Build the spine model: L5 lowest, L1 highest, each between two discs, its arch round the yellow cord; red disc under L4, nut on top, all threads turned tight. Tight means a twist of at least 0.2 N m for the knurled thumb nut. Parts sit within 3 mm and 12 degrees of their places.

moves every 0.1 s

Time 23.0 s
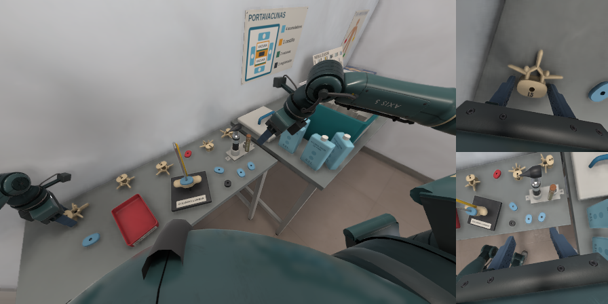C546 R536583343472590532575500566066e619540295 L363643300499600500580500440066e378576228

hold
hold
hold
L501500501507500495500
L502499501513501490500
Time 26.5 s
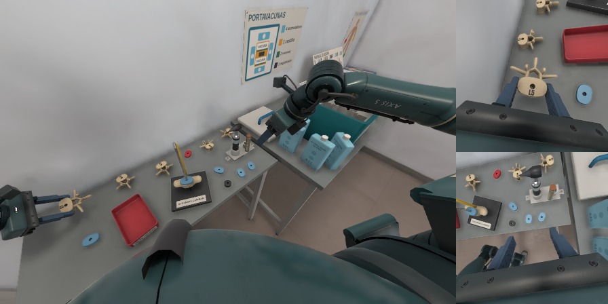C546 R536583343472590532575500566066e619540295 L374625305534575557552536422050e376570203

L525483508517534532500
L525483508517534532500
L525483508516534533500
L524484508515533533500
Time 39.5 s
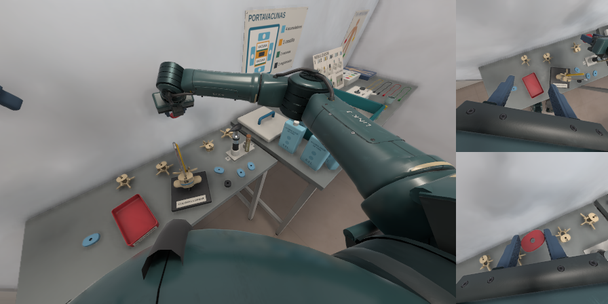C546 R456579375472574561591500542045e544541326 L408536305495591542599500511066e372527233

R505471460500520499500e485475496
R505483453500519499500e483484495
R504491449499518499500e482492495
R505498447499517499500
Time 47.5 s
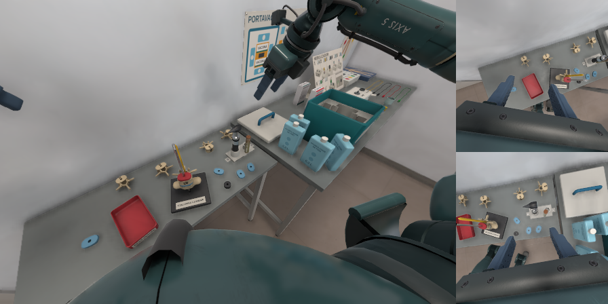C546 R532553357472591532575500566066e609525304 L408535305495590542599500511066e372528233

R500502503 B533483499
B536481499
B530484499
B516492499
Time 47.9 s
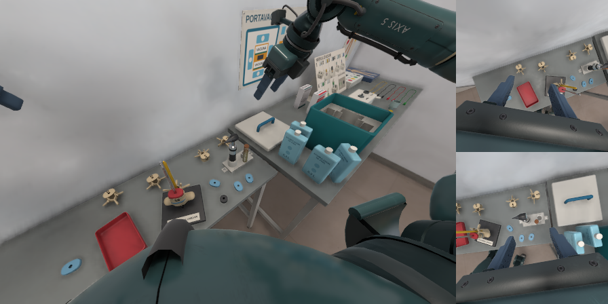C546 R532553357472591531575500566066e609524302 L408536305495591542599500511066e372527231

hold
hold
hold
hold
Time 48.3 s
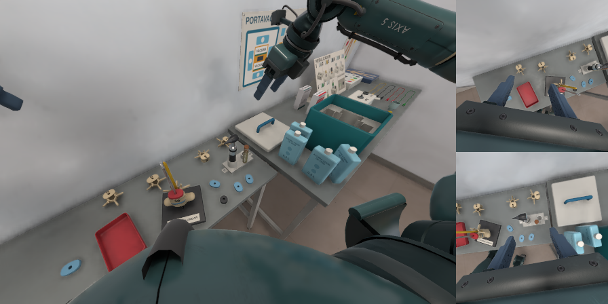C546 R532553357472591532575500566066e609525304 L408536305495591542599500511066e372527233

hold
hold
L502507501499492500500
L505516504498482499500
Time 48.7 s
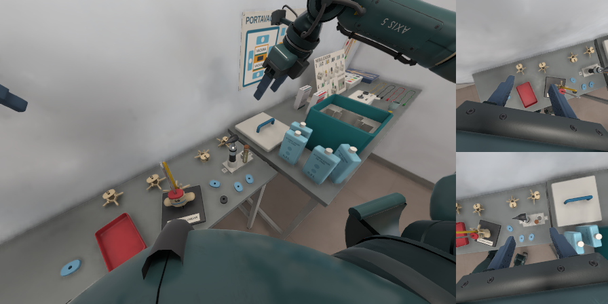C546 R532553357472591532575500566066e609525304 L409538306492591541598500519066e372527234

L508523506497474499500
L509527505497469499500e506494518
L510529505497468498500e507487515
L510529505497467497500e509485516
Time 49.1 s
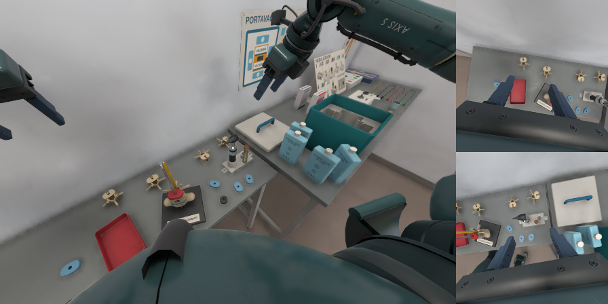C546 R532553357472591532575500566066e609525304 L412548308479593531583500556066e375525241

L511529506498467497500e510486518
L511529506498467497500e511490521
L512529505498467496500e512491521
L512529505499467496500e512495521
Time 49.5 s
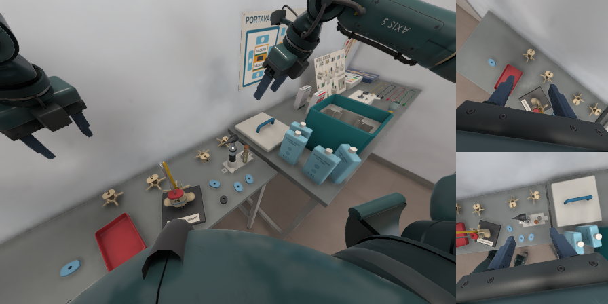C546 R532553357472591532575500566066e609525304 L418563310471595512540500592066e380520250

L511529505500467496500e511502521
L511529506500467496500e509507520
L510529507500467495500e509509519
L510529508501466495500
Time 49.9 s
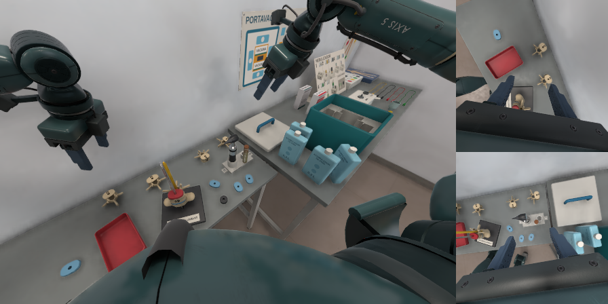C546 R532553357472591532575500566066e609525304 L422576313475597497491500600066e384522259

L509529508501467496500
L508529509501467496500
L507529510502467496500
L507528510503467497500
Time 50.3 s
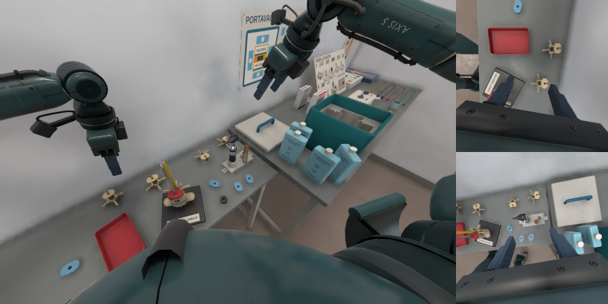C546 R532553357472591532575500566066e609525304 L426588317484598488443500582066e387528265

L506528511503467497500e504512508
L504528512504467497500e502513505
L503528513504467497500e501519504
L502529514504467498500e503520506
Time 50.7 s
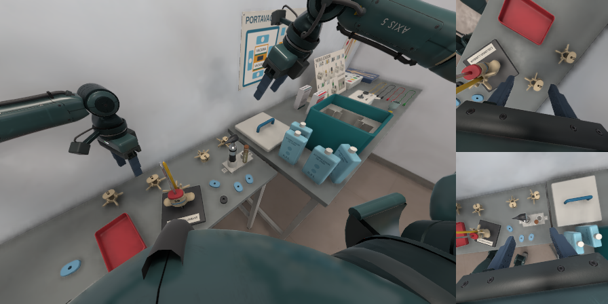C546 R532553357472591532575500566066e609525304 L428601322494599487410500544066e388535268

L501528514504468498500e503515505
L500528515504467499500
L498528516504467499500
L497528516505467500500
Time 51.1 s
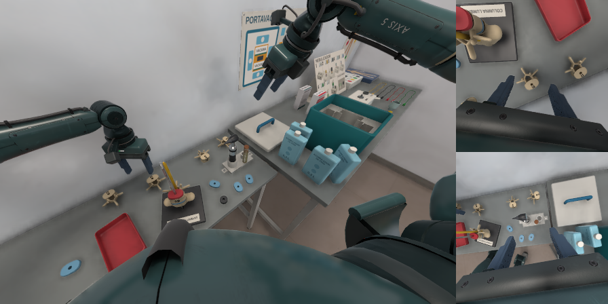C546 R532553357472591532575500566066e609525304 L428614329501600491400500496066e390542270

L496527516505467501500
L495528517504467501500
L495528517504467501500e508512507
L495526516504468501500
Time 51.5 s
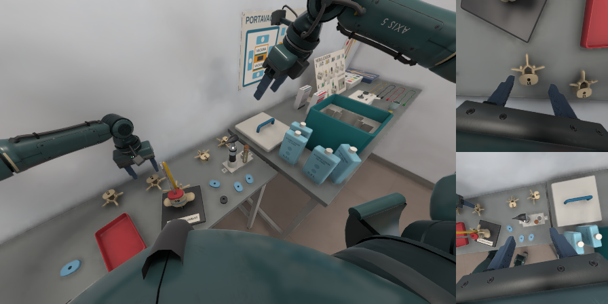C546 R532553357472591532575500566066e609525304 L426624335501600496411500454066e393548272

L495521513503474501500
L497516509502481501500
L499509505502490501500
L500502502501497501500
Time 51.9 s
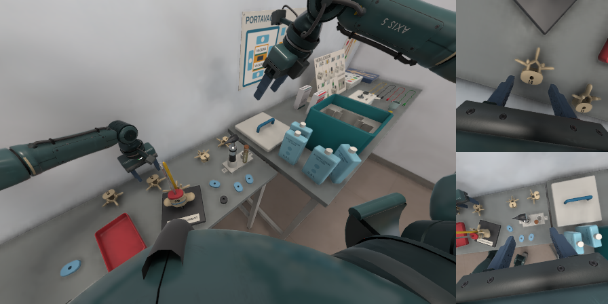C546 R532553357472591532575500566066e609525304 L425632339500600500429500429066e395552274

hold
hold
L500509500
L500518500500501500500
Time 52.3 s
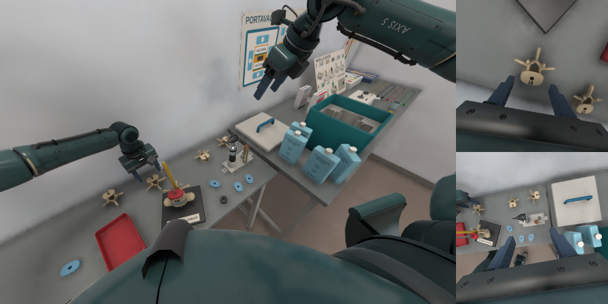C546 R532553357472591532575500566066e609525304 L425633339500600500429500429066e396553274

L501522500
L500520500
L500517500
L500512500
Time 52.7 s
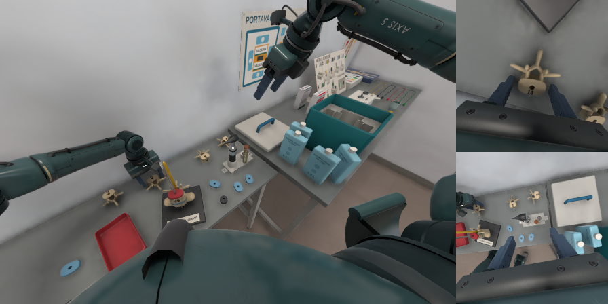C546 R532553357472591532575500566066e609525304 L425642339500600500429500430066e398558275

L500506500
hold
L500500500
hold
L500500500500500500480
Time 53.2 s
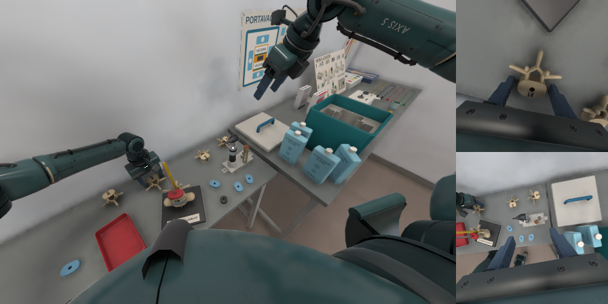C546 R532553357472591532575500566066e609525304 L425643339500600500429500430065e398559275

hold
hold
hold
hold
hold
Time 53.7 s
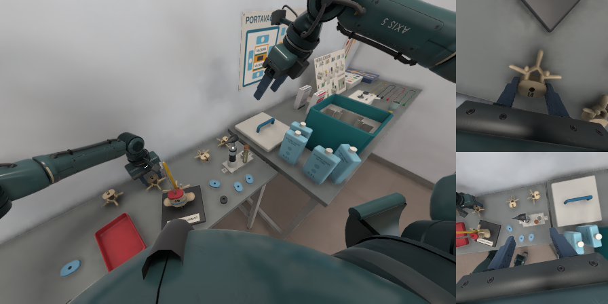C546 R532553357472591532575500566066e609525304 L425643339500600500429500430048e398559275

L500486500500500500495e496490499
L500474500500502500500e493483498
L500475499500511500500e494485499
L501483498500520500500
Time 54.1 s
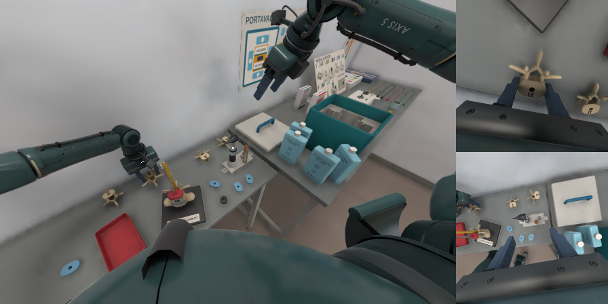C546 R532553357472591532575500566066e609525304 L425635339500600500424500435048e396554275

L500491498500527500500
L500497498499532500500
L501500497499533500500
L501500497500533500500
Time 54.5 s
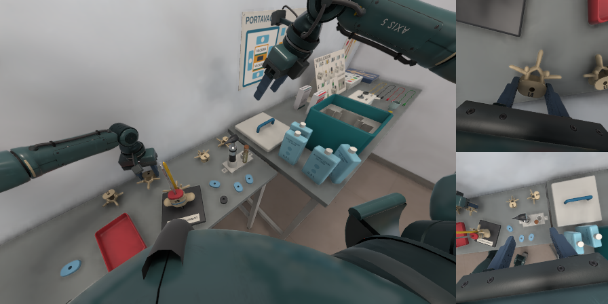C546 R532553357472591532575500566066e609525304 L425633338500600500403500475048e395553274

L500500497500533501500e498497499
L500500497499533501500
L500500498499533500500
L500500498500533500500
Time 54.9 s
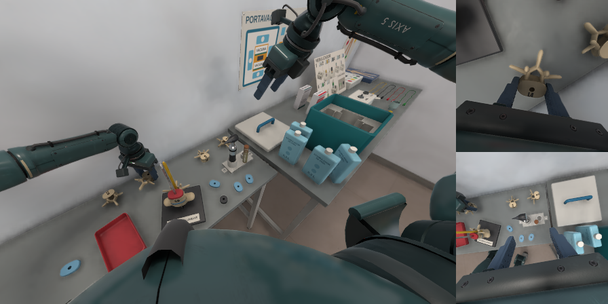C546 R532553357472591531575500566066e609525304 L425633337500600500403500525048e394552273

L500500497500533500500e499497500
L500500497500533500500
L500499498500533501500
L500500497500533501500
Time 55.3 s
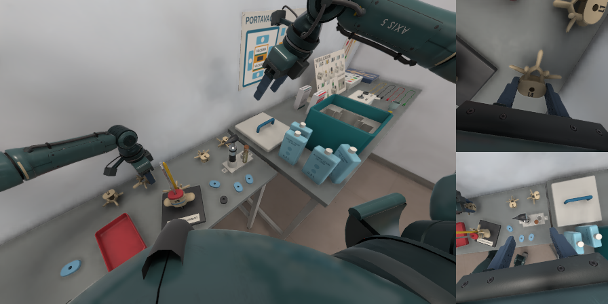C546 R532553357472591532575500566066e609525304 L425633336500600500432500573048e394552272

L501500498499532500500
L501502498499528500500
L500510499500517500500
L500518499
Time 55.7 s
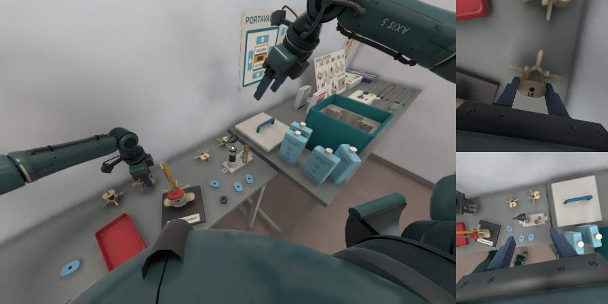C546 R532553357472591532575500566066e609525304 L425636335500600500459500591048e393553272

L500514500500501500500e503504502
hold
L500500500
hold
hold
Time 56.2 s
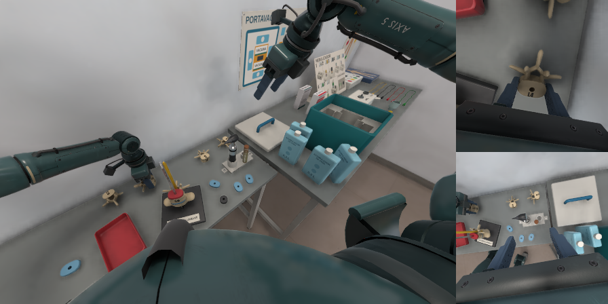C546 R532553357472591532575500566066e609525304 L425639335500600500460500592048e394554273

hold
L500504500
L500508500
L500510500
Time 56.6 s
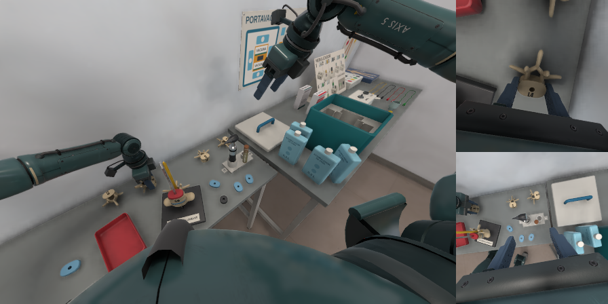C546 R532553357472591532575500566066e609525304 L425641335500600500460500591048e395555273

L500509500
L500506500
hold
hold
L500500500500500500518
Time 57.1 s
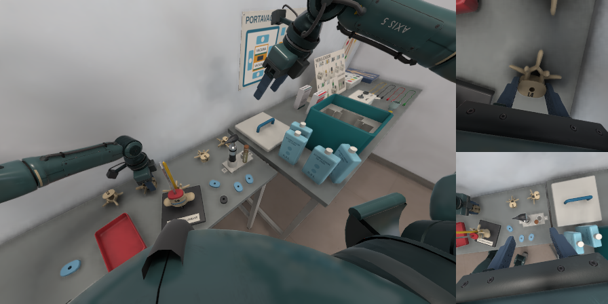C546 R532553357472591532575500566066e609525304 L425643335500600500460500591048e395557273

hold
hold
hold
hold
hold
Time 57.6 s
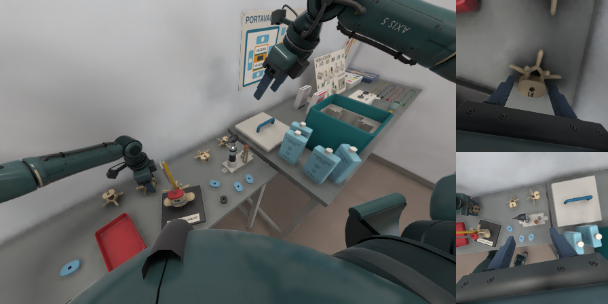C546 R532553357472591532575500566066e609525304 L425643335500600500460500591066e395557273

L499499501497500508500
L499499501494499515500
L500499501492499517500
L499500500492499518500
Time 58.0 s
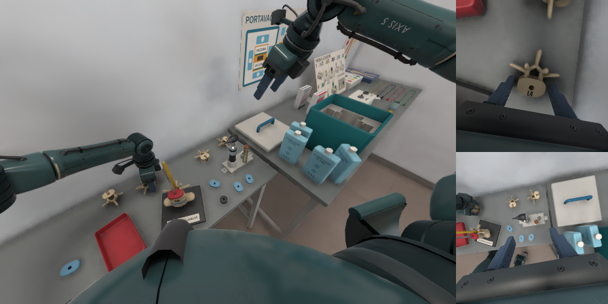C546 R532553357472591532575500566066e609525304 L425643335483598492459500591066e403556279

L499500499492499518500
L499499499492500516500
L500499500495500510500
hold
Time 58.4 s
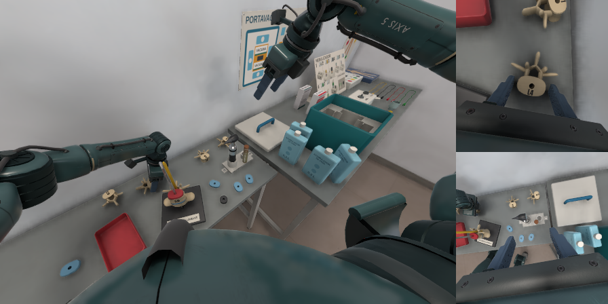C546 R532553357472591532575500566066e609525304 L425643335462591482459500591066e414557286

hold
hold
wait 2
L500500500500500500480
hold
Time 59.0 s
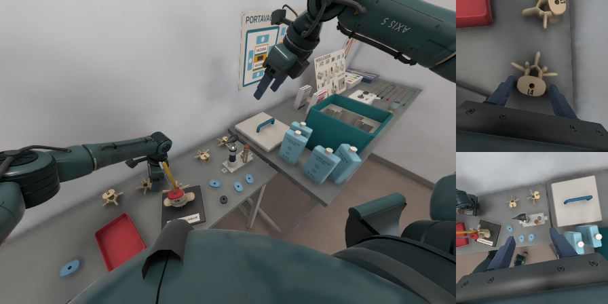C546 R532553357472591532575500566066e609525304 L425643335461591482459500591066e415558286

hold
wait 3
L500500500500500500497
hold
hold
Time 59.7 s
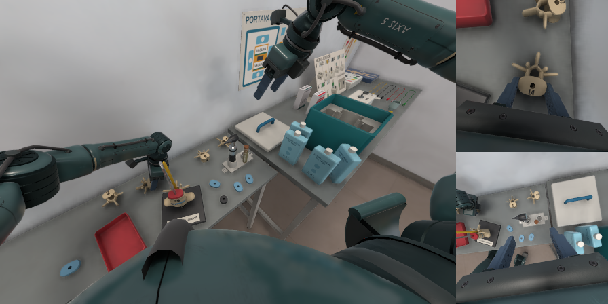C546 R532553357472591532575500566066e609525304 L425643335461590482459500591048e415558286

L500486499500500500495e495487500
L502470500500502500500
L508457502500513500500
L515451503500524500500
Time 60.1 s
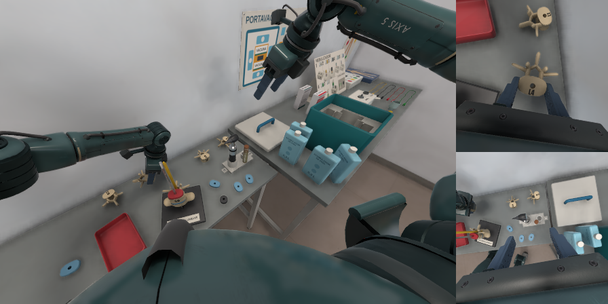C546 R532553357472591532575500566066e609525304 L427629335460591488471500596048e411549285

L519449503500530500500
L521449504499533501500e494462496
L523450504499533501500
L525451504499532500500
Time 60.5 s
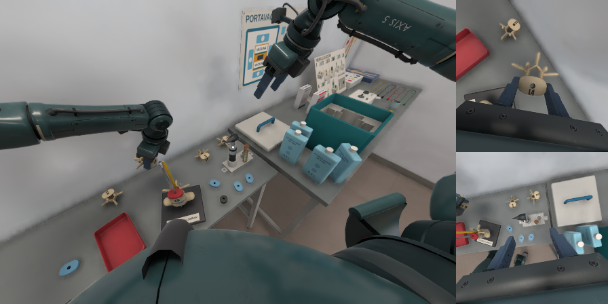C546 R532552357472591531575500566066e609524304 L436606337458591509520500598048e408533283

L527451505500533500500
L529452505500533500500
L531453504499533501500e502473495
L531454504499532501500e503474495
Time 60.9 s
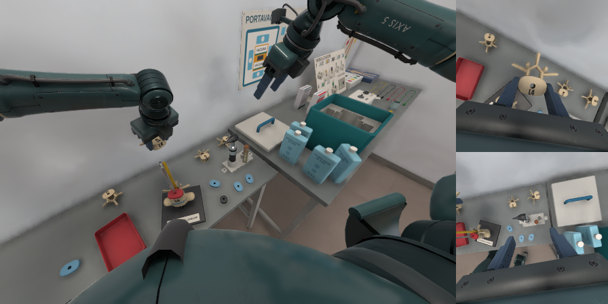C546 R531553357472591532575500566066e609525304 L449585339467591527565501576048e407522281

L533453504500533500500e502477494
L533454503500533500500e501481493
L532454503500533500500e503483494
L533454503500533500500e504485495
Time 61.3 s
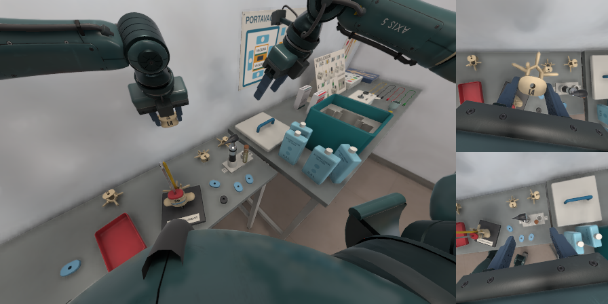C546 R532553357472591531575500566066e609525304 L464565340485591540594500535048e408513278

L533454502500533500500e506486497
L532455501500532501500
L527463501500527500500
L519473501500520500500
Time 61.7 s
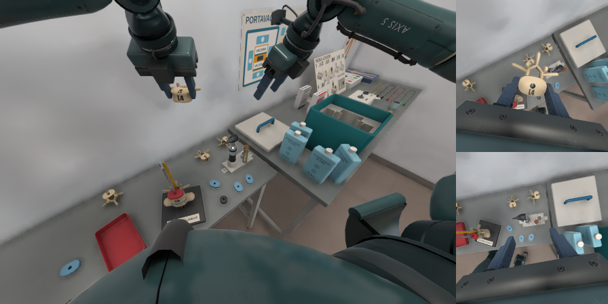C546 R532553357472591532575500566066e609525304 L476547341503591542600500492048e411508278

L510486501500511500500
hold
L500500500
hold
B499500501
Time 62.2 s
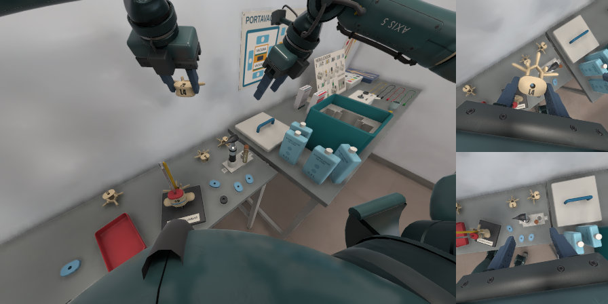C546 R532553357472591532575500566066e609525304 L478545341506591542599500486048e412508278

B496499509
B489498524
B481496541
B475494554
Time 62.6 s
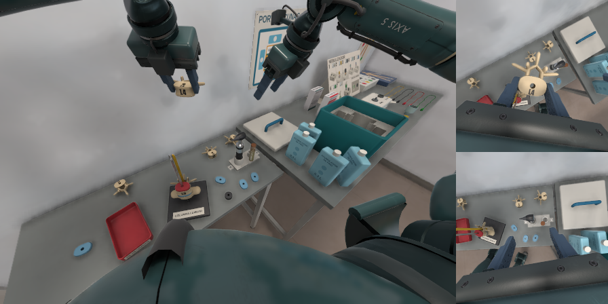C546 R532553357472591531575500566066e610525303 L478545341506591542599500486048e413508281

B471492563
B470491566
B471491566
B473493560
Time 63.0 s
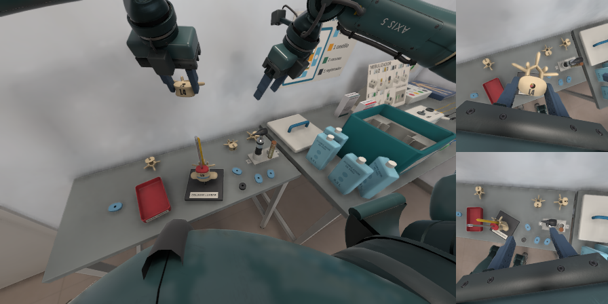C546 R532553357472591531575500566066e610525303 L478545341506591542599500486048e413508281

B478495549
B485496534
B493498518
hold
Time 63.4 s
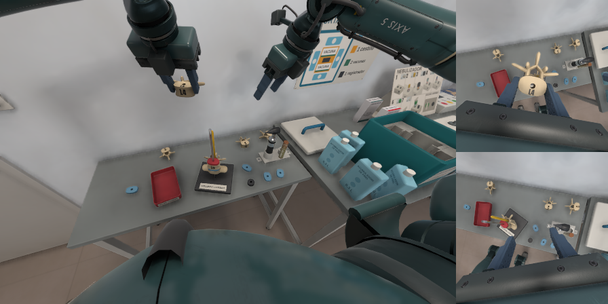C546 R532553357472591532575500566066e609525304 L478545341506590542599500486048e412508278

hold
hold
hold
L500502500
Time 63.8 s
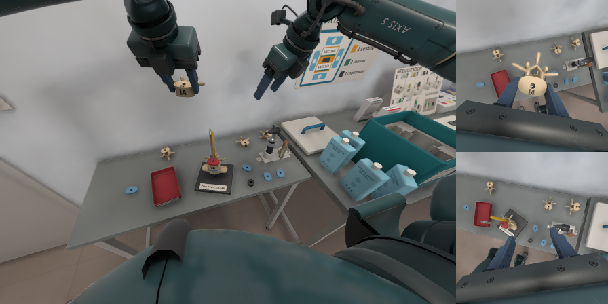C546 R532553357472591532575500566066e609525304 L478545341506591542599500486048e412508278

L499514500
L498528500
L498541500500499500500
L498547500
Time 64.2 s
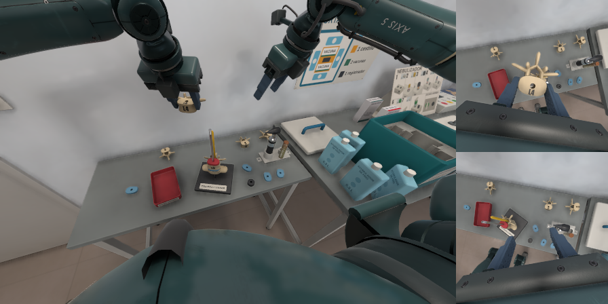C546 R532553357472591532575500566066e609525304 L477559341505591542599500487048e410513279

L498543500e494516503
L498531500
L499516499
hold
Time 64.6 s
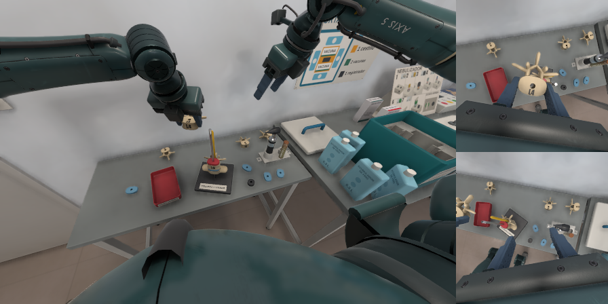C546 R532553357472591532575500566066e609525304 L477570341505591542599500487048e408518280

L500500500
hold
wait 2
L508500500
L517500501
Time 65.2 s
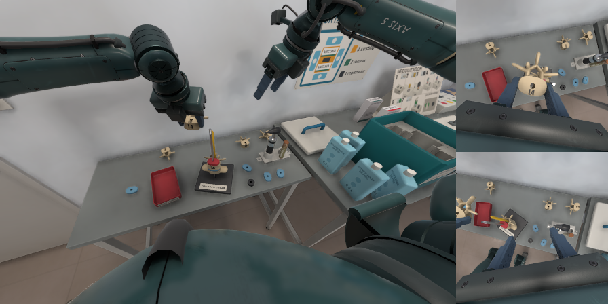C546 R532553357472591532575500566066e609525304 L479570341505591542599500487048e409518281

L524501502
L527501502
L524501502
L518501501
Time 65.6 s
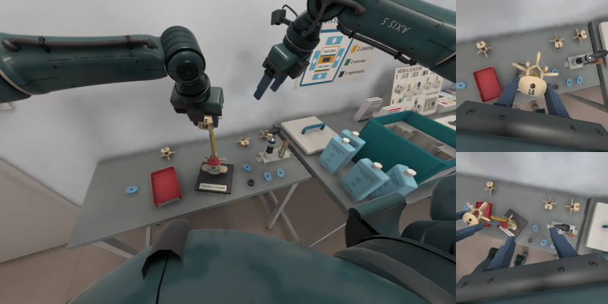C546 R532553357472591532575500566066e609525304 L489571342505591542599500487048e418518285

L509502501
L503503500
L500504500
L500505500
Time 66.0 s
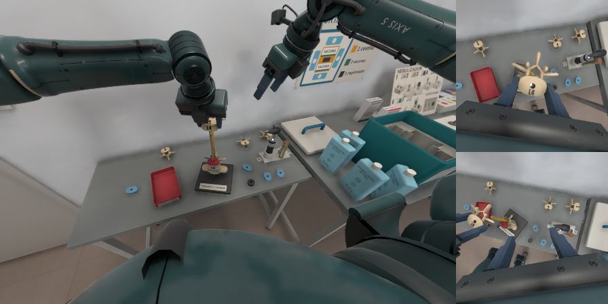C546 R532553357472591532575500566066e609525304 L491572342505591542599500487048e420519286

L500506500
L499505500
L499503500
hold
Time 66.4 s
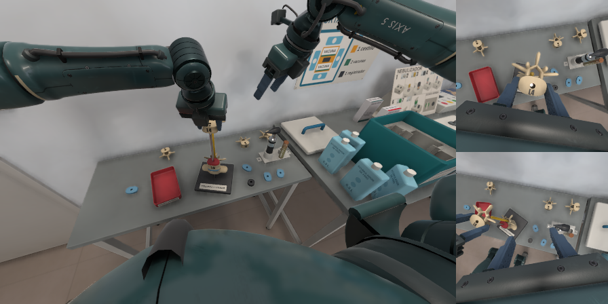C546 R532553357472591532575500566066e609525304 L491574342505591542599500487048e420520287

hold
hold
L500511500
L500522500e500507502
L500530500e500510503
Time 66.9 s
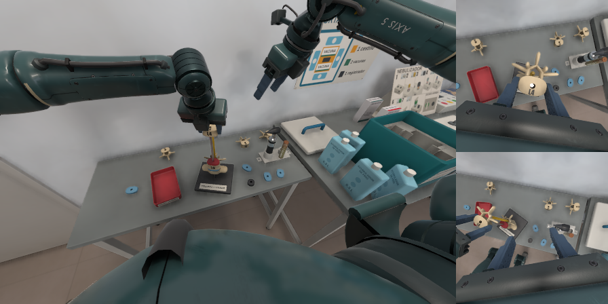C546 R532553357472591532575500566066e609525304 L491579342505591542599500487048e420522287

L500532500
L501534500
L501534500
L500534500
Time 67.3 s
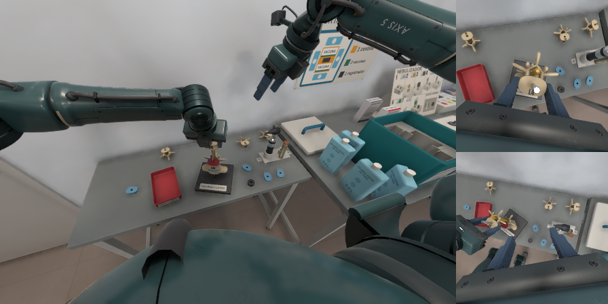C546 R532553357472591532575500566066e609525304 L491592342505591542599500487048e420529289

L500532500
L500531500
L500527501
L500521500
